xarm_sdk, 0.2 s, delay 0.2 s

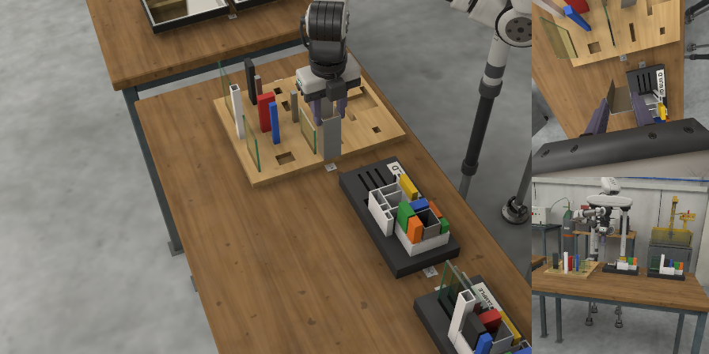R 724 8 208, -2 -3 -100, -99 13 2, 39. Base. Camera 1192 812 1071, -25 -62 -74, -89 45 -8
arm.set_servo_cartesian([724.1, 8.0, 208.3, 179.0, -1.6, -97.3])
arm.set_gripper_position(298)
base.move(0.0, 0.0, 0.0)

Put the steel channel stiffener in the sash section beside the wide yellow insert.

arm.set_servo_cartesian([689.6, 96.5, 241.7, 177.6, -2.4, -97.2])
arm.set_gripper_position(0)
